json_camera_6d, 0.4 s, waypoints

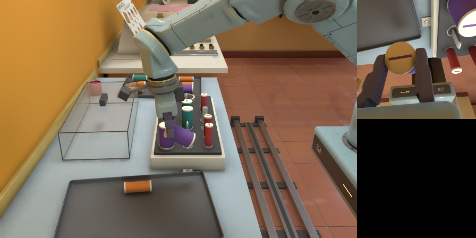R -22 12 818, 12 89 44, -8 -43 90, 36. Base. Camera 514, 0 -90 -43
{"arm": {"position": [-0.022, 0.012, 0.818], "rotation": [-0.989, 0.149, -0.021, -0.085, -0.434, 0.897], "gripper": 0.036}, "base": [0.000, 0.000, 0.000]}

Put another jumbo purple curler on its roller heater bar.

{"arm": {"position": [-0.023, -0.058, 0.873], "rotation": [-0.935, -0.293, -0.201, -0.054, -0.442, 0.896], "gripper": 0.027}, "base": [0.000, 0.000, 0.000]}
